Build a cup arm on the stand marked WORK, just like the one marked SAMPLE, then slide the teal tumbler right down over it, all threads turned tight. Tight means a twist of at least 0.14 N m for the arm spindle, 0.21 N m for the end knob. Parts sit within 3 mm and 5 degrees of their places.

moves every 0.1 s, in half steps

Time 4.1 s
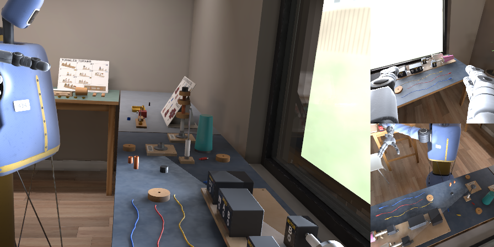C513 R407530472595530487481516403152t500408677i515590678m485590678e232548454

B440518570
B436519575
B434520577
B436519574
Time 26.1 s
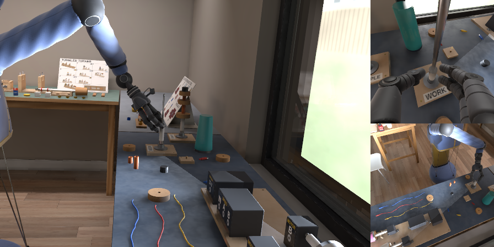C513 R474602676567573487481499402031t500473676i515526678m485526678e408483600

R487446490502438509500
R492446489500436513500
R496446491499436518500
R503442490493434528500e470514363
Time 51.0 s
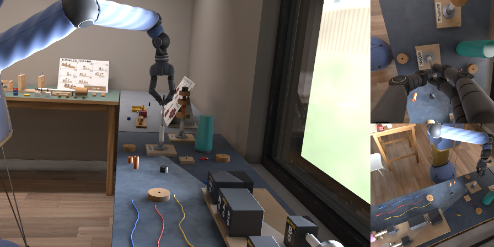C513 R477575674509599505600491498000t500491675i515509678m485500674e408485579

hold
Rt500514494i500486494m500493497
Rt500501500i500499500m500499500
Rt500499500i500501500m500501500
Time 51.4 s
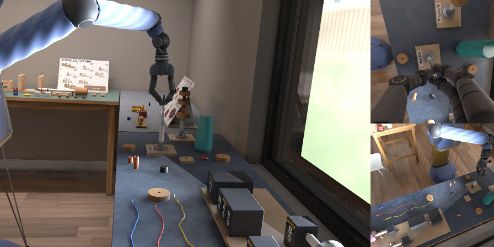C513 R478574674509599505600491499000t500490676i515510678m485501675e407485579

Rt500498499i500502499m500503499
Rt500497499i500503499m500504499
Rt500493500i500507500m500511502
Rt500482501i500517500m500520504
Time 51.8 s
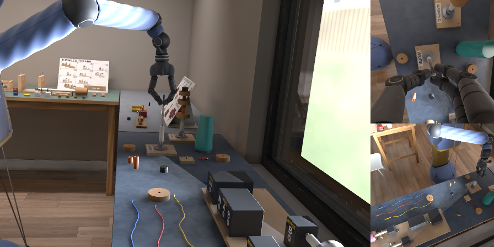C513 R478574674509599505600491499005t500484675i515515678m485508675e407484579

Rt500484501i500514500m500519503
Rt500491501i500509500m500514502
Rm500508501
R498498501500490500500t500501500e495492504
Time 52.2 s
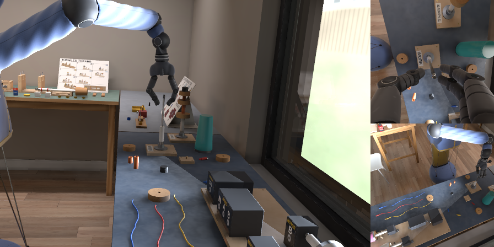C513 R478574674509599505600491500032t500471677i515527678m485525678e407484579

R500498503500468500500e490484503
R502496503500444497500
R504496502499422498500e496492501
R506498501500410500500e494490509
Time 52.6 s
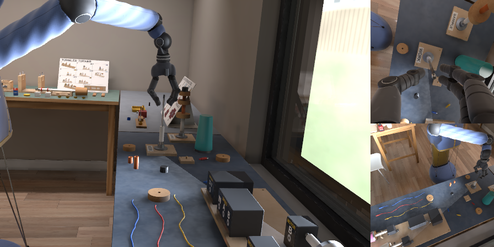C513 R479574674506599509590491543032t500472676i515527678m485526678e405481579

R504498505500404500500
R502498506500402500500e494486525
R503496508500402500500
R503496508500404500500e491478544
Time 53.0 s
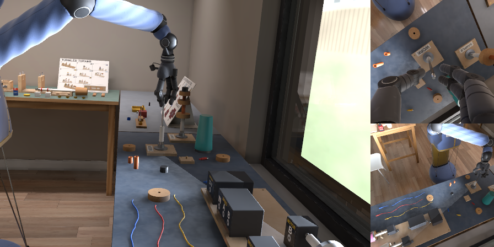C513 R480575675498599511540491591032t500472676i515527678m485526678e403477584

R500498507500404500500e488476551
R500496507499402498500
R499496508499402498500
R497496510499402498500e480472573
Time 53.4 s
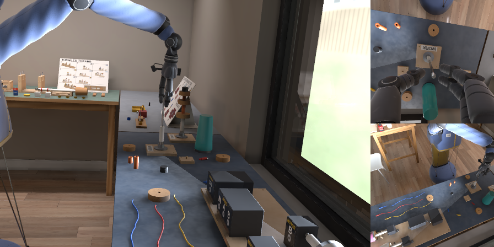C513 R480574676492599508471490595032t500472676i515527678m485526678e400471595

R494498509500400500500e475470576
R494496509500394500500e471468582
R493498508499392498500e468470581
R490498507499396498500e470474570
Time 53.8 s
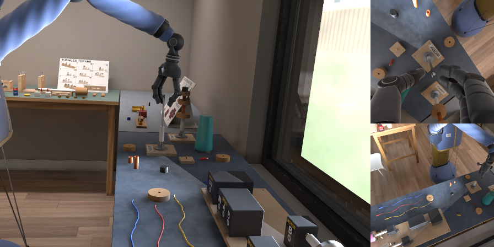C513 R479575678489599500413490548032t500472676i515527678m485526678e393463611

R489498506499402498500e483488550
R491496504500406500500e494500535
R491498502500408500500e496502525
R491498502499408498500e493498520
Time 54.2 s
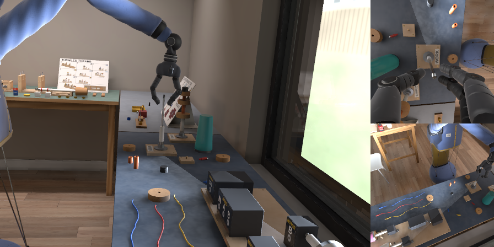C513 R478575678490599494401490490032t500472676i515527678m485526678e389460619

R490496500499404498500e490494517
R490496500499400498500e490492510
R492496499500396500500e488488501
R490498497499394498500e490488493
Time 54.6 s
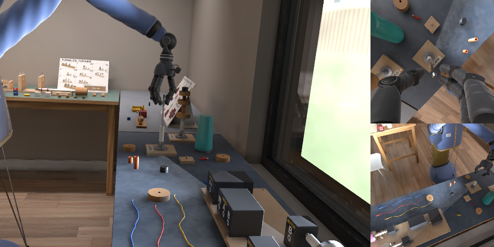C513 R477574677498599489440490421032t500472676i515527678m485526678e386457620

R489504496497394492500e498492464
R486512495495396484500e514502425
R485524494497418470500e519506391
R485536494504442459500
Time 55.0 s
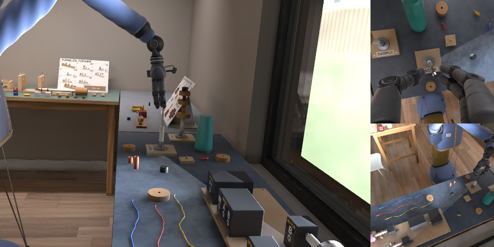C513 R475579676520598492499492400032t500472676i515527678m485526678e386455606

R484540495511456454500
R485544496516458451500
R488554494520456450500
R491562492524452452500
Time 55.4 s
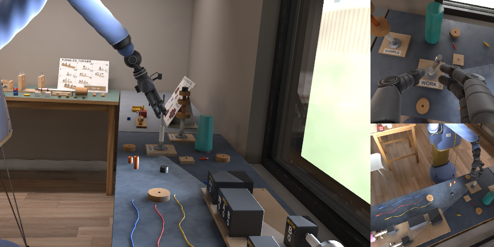C513 R474589675551585514530498405032t500472676i515527678m485526678e385455584

R496568491524450462500
R500572493518448471500e541588372
R508572497514442482500e542600379
R511566502512438489500e540610383
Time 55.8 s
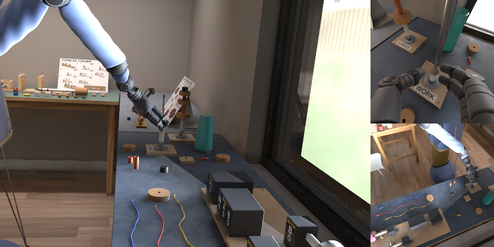C513 R475604675554572544564499423032t500472676i515527678m485526678e393471560

R512546499508442494500e534616385
R508526497506452498500e527612395
R503508498504470499500e514576432
Re508536474
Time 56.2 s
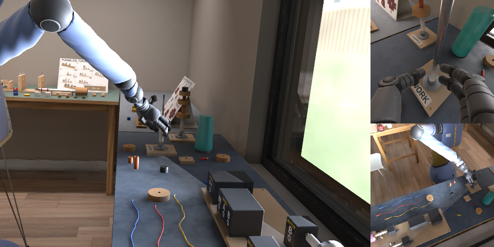C513 R476609674540569560583499444032t500472676i515527678m485526678e397489542

hold
hold
hold
hold
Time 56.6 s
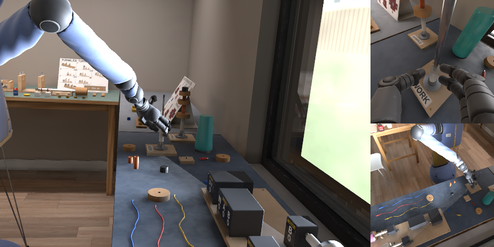C513 R476609675540569560583500444032t500472676i515527678m485526678e397490541

R500498500
R500498500
hold
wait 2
Rt500504500i500495500m500496500e504516492
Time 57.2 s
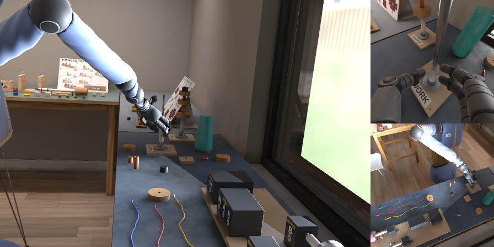C513 R476609674540569560583500444032t500472676i515527678m485526678e398490541

Re506524485
R498498501500502500500t500504500m500496500e507528482
R497498502t500504500i500495500m500496500e506526485
Rt500504500i500496500m500496500e506528485
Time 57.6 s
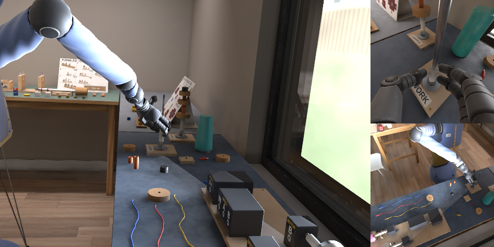C513 R476609674540569560583500444022t500477676i515522678m485522678e398494538

Rt500504500i500495500m500496500e505528484
R498498501500502500500t500504500i500499500m500496500e506528485
Rt500504500i500501500m500495500e508528487
R497496502500508500500t500501500m500501500e507524490
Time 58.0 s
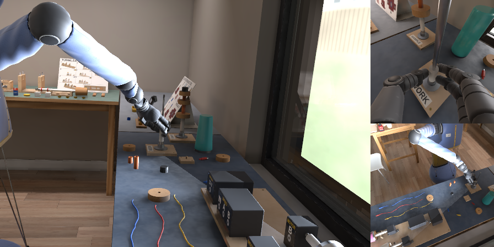C513 R476609674541569559582500443016t500481676i515520678m485519678e399499535

R495496504500514500500t500509496i500490497m500492497e508524494
R495498504500524500500t500520490i500482493m500483493e512522506
R494498505500532500500t500524488i500479492m500479491
R494498505500536500500t500525487i500480491m500480491e512476546
